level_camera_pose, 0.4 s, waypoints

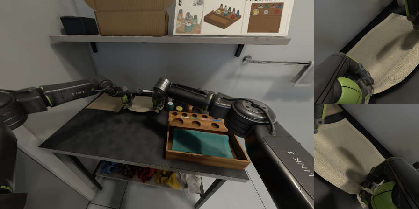R -9 393 511, -5 100 2, -8 -2 100, 2, tips 16 44 122, 21 61 125, 3 60 125, -13 54 121, -27 56 109. L -180 393 535, 8 100 0, -37 2 -93, 0, tips 16 -45 122, 22 -60 126, 4 -58 125, -13 -52 122, -28 -55 109. Base. Head 8 35. Camera 444, 0 58 81, 100 0 0
R498598378495600502492498600002t500500500i500500500m500500500r500500500l500500500 L455598384508600500463502407000t500500500i500500500m500500500r500500500l500500500 B500500500 E500500

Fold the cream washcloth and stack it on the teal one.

R496590366495600500493499600000t502522489i499483493m501492496 L454589371507600498463501407000t503479489i498518493m501507497 E500501
